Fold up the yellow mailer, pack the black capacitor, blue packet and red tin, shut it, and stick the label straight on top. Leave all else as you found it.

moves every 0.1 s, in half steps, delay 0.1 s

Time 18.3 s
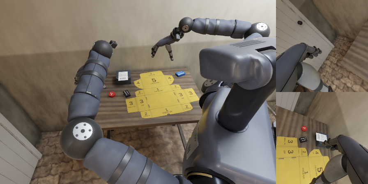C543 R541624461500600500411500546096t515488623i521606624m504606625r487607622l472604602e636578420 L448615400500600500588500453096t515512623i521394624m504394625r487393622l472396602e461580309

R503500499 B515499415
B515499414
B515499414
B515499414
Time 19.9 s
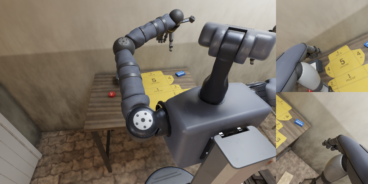C543 R653624447500600500478500598096t515488623i521606624m504606625r487607622l472604602e683578347 L546615478500600500521500402096t515512623i521394624m504394625r487393622l472396602e484580409

B505499470
L498498499 B504499477
R497500501 B503499484
R495500502 L496500500 B501499492
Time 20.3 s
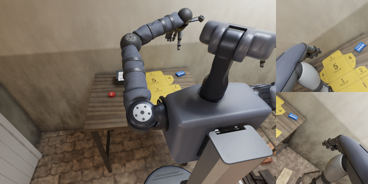C543 R660624441500600500485500599096t515488623i521606624m504606625r487607622l472604602e683578341 L556614480500600500514500401096t515512623i521394624m504394625r487393622l472396602e489580415

hold
R498498499
hold
hold
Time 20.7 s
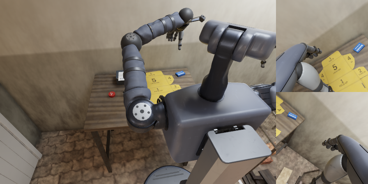C543 R661624441500600500486500599096t515488623i521606624m504606625r487607622l472604602e684578339 L556615480500600500514500401096t515512623i521394624m504394625r487393622l472396602e490580416

hold
B500500500
Li499500500m500507500r500502500
Li497500500m500533494r500520501l501508504
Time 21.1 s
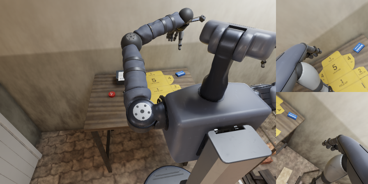C543 R661624441500600500486500599096t515488623i521606624m504606625r487607622l472604602e684578339 L557615480500600500514500401096t515512623i521394624m504395625r487394622l472396602e490580416

Li495500500m501555473r501551487l503537506
Li495500500m502551457r502562458l507561486
Lm502528461r502542447l506553460
Lm501508478r502515462l505527456
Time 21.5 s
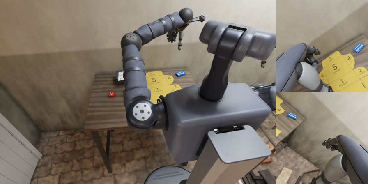C543 R661624441500600500486500599096t515488623i521606624m504606625r487607622l472604602e684578339 L557615480500600500514500401073t515512623i516395624m505453591r489455595l476448600e490580416

Lm500502492r501501486l501504474
Lm500500495l500500491
Lm500500496r500500498
Ll500500498
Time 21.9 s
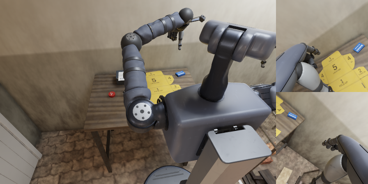C543 R661624441500600500486500599096t515488623i521606624m504606625r487607622l472604602e684578339 L557615480500600500514500401072t515512623i515395624m506456575r490460569l479462563e490580416

Lr500500498l500500498
Ri499500500m500490500r500497501 Lr500500498
Ri497500500m500466493r500476499l501488505 Ll500500498
Ri495500500m501445471r501442481l505457504
Ri495500500m502451457r502440455l507437480 Ll500499499
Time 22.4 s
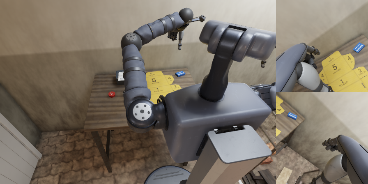C543 R661624441500600500486500599096t515488623i520606624m504592625r487599623l472602604e684578339 L557615480500600500514500401072t515512623i515395624m506456574r490460567l479462561e490580416

Rm502474462r502463451l505450456
Rm501492480r501489468l503478458
Rm500498493r501499489
Rm500500495l500502493
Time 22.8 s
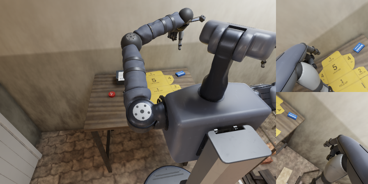C543 R661624441500600500486500599072t515488623i515605624m506544580r489540573l478537568e684578339 L557615480500600500514500401072t515512623i515395624m506456574r490460566l478461560e490580416

Rm500500496r501500498l500501496
Rr500501495l500501497
hold
L503502497499500497500
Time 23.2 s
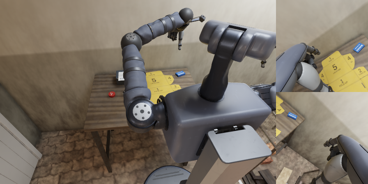C543 R661624441500600500486500599072t515488623i515605624m506544575r490540567l479539560e684578339 L557615480500600500514500401072t515512623i515395624m506456574r490460566l478461560e490580416

L510508496495500491500
L519514491492502484500e493506501
L528518486489502476500e488506502
L536520481486502470500e486512503
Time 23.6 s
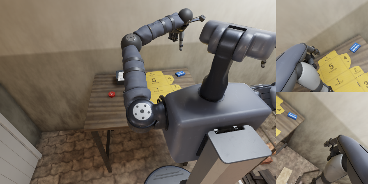C543 R661624441500600500486500599072t515488623i515605624m506543575r490540566l479539560e684578339 L559616479506600497513496401072t515512623i515395624m506456574r490460566l478461560e490581416

L544522473481502462500e481516503
L553522468476500453500e479520504
L557516463471496446500e478524506
L561508458464494441500e476528505
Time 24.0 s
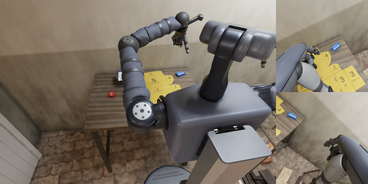C543 R661624441500600500486500599072t515488623i515605624m506543575r490540566l479539560e684578339 L570621473532593484509480402072t515512623i515395624m506456574r490460566l478461560e486584417

L563496455459490437500e474530504
L561482454453484432500e471534503
L554466460446480427500e467536501
L546452469439476424500e467540501
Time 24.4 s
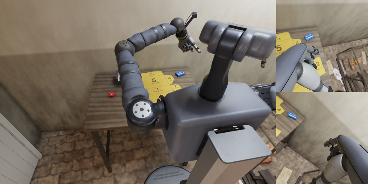C543 R661624441500600500486500599072t515488623i515605624m506543575r490540566l479539560e684578339 L584619463571561465500450413072t515512623i515395624m506456574r490460566l478461560e481590418

L531440483430472423500e467542501
L516436498422468422500e464544498
L497434516417462424500e463544495
L477440538410460425500e462546493
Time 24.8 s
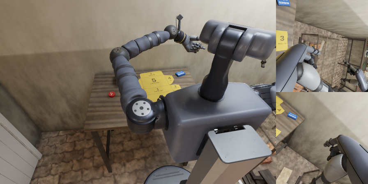C543 R661624441500600500486500599072t515488623i515605624m506543575r490540566l479539560e684578339 L593605459595495468478420444072t515512623i515395624m506456574r490460566l478461560e474598418

L459452556406458425500e461546490
L441474573401456430500e462550488
Re501500498 L426502584398456433500e464550487
L413532587396454437500
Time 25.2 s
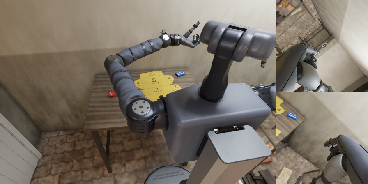C543 R661624441500600500486500599072t515488623i515605624m506543575r490540566l479539560e684578339 L585592473579442521443419490072t515512623i515395624m506456574r490460566l478461560e466607416

L407564582395452440500
L404590568393452444500
L403616550395454449500e469542480
L407634530398454455500e472542479
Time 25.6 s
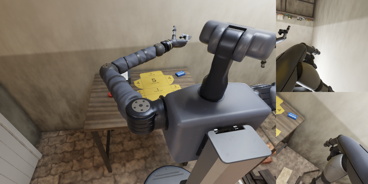C543 R661624441500600500486500599072t515488623i515605624m506543575r490540566l479539560e684579340 L561608494529466589409462515072t515512623i515395624m506456574r490460566l478461560e457618411

L413644511400456458500e474542478
L420640494408458461500e475540477
L431638478413460465500e479538478
L440626462417462469500e481532479
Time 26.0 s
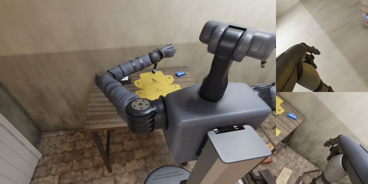C543 R661624441500600500486500599072t515488623i515605624m506543575r490540566l479539560e684578340 L541641495498531595400498498072t515512623i515395624m506456574r490460566l478461560e451627406

L450616449422466474500e483528480
L460604440427470478500e484526480
L466590436434472481500e486524481
L473574436441476486500e488522482
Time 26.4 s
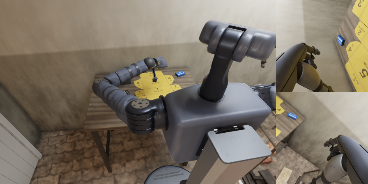C543 R661624441500600500486500599072t515488623i515605624m506543575r490540566l479539560e684578340 L531667483488578562404508472072t515512623i515395624m506456574r490460566l478461560e448633402

L479560441450480490500e491518485
L486546446458484491500
L489536454464488492500
L491526464474490495500
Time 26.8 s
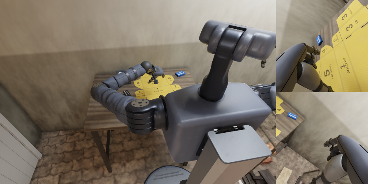C543 R661624441500600500486500599072t515488623i515605624m506543575r490540566l479539560e684578340 L527679471489594533409504458072t515512623i515395624m506456574r490460566l478461560e446636399

L493516475482494497500
L497508486490496498500
hold
hold
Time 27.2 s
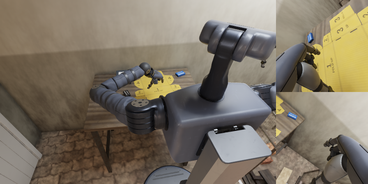C543 R661624441500600500486500599072t515488623i515605624m506543575r490540566l479539560e684578340 L526683464490598519412500453072t515512623i515395624m506456574r490460566l478461560e445637398

hold
L500500500
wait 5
Re506512502
Re511526505
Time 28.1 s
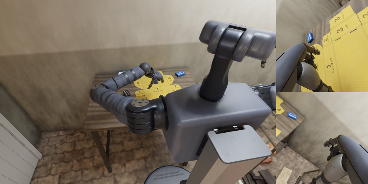C543 R661624441500600500486500599072t515488623i515605624m506543575r490540566l479539560e684579340 L526683464490598518412500452072t515512623i515395624m506456574r490460566l478461560e445637398

Re515534506
R489510506t500507502i500487502e513530514 L500502500
R463526517500498500500t500512501i500483498 L500510500
R438544528500496500500t500511501i500485496 L500518500
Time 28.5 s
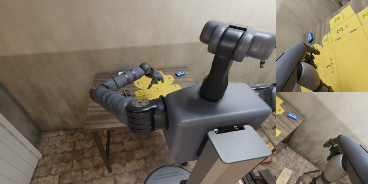C543 R658627442500600500485500599059t515494625i515593625m506543575r490540566l479539560e687585343 L526684464490598518412500452072t515512623i515395624m506456574r490460566l478461560e445637398

R422556535502496501500t500510499i500488487 L500522500
R415562538502494501500t500509494i501489485 L497526501
R414562535502494501500t500511488i500496493 L500530500499502502500
R415564531502496501500t501511484i501497495 L500532500
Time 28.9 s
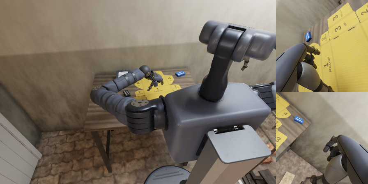C543 R642637449500600501482499598040t516506622i516579610m506543575r490540566l479539560e689589354 L526688464490598518412500453072t515512623i515395624m506456574r490460566l478461560e446639397

R414564529502496501500t500508491i500499499 L500534500500500500500
R411566525502494501500t500509501i502489494m500500498r500500498l500500498 L500534500
R411566521502494501500t500501498i500500499m500500499r500500501l501500500 L500534500
R409566514503494499500t500505496i500496498m500500499r500500499l500500499 L500534500
